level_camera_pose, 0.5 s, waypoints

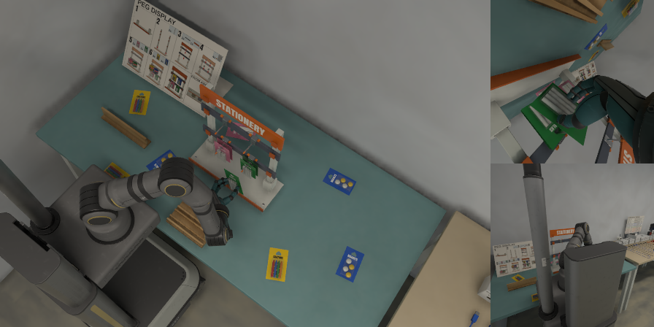R 12 1574 670, 65 16 74, -75 26 60, 35, tips 13 15 104, 20 63 105, 6 63 105. Base. Camera 2453, 3 90 43, 100 -4 0
R503893418565516574425526560035t500500500i500500500m500500500 B500500500

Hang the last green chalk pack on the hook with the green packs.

R508894420559508580420500560021t500512498i499493499m500494499
